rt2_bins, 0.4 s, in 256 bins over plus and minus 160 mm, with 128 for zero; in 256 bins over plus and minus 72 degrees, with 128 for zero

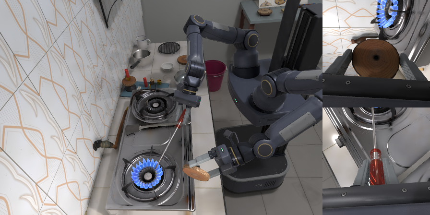R 504 271 195, 38 50 -78, 81 -59 1, 25. L 485 546 227, 94 6 -35, -35 1 -94, 92. Base. Camera 569 955 932, 1 -73 -69, -99 8 -11

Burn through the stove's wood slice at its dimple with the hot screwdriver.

0 128 128 128 128 128 128 255 128 128 128 128 128 128 65 128 128 128
